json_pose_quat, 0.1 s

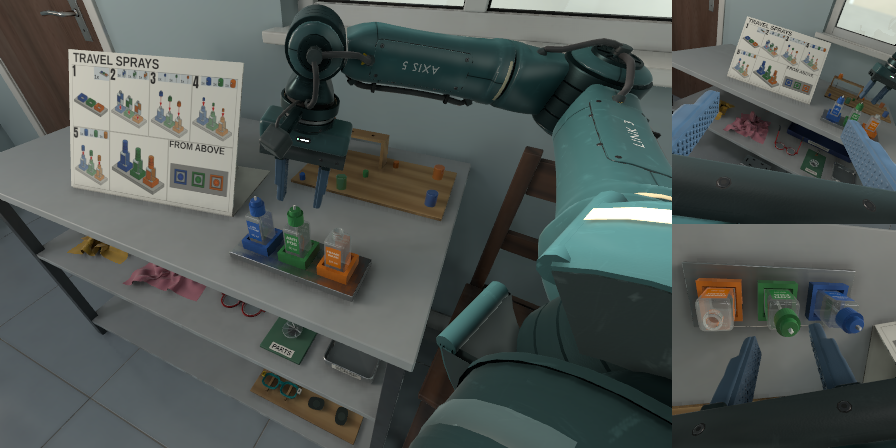R 431 -281 150, 16 7 -98, 74 65 17, 44. L 342 312 283, 71 -70 -7, -70 -71 3, 110. Base. Head -41 40. Camera 93 -56 431, 58 -50 -64, -66 -75 0
{"right": {"position": [0.431, -0.281, 0.150], "rotation": [0.060, 0.413, 0.906, 0.066], "gripper": 0.044}, "left": {"position": [0.342, 0.312, 0.283], "rotation": [0.270, 0.681, -0.268, 0.626], "gripper": 0.110}, "base": [0.000, 0.000, 0.000], "head": [-0.721, 0.699]}

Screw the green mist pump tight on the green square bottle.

{"right": {"position": [0.436, -0.280, 0.150], "rotation": [0.021, 0.257, 0.966, 0.016]}}
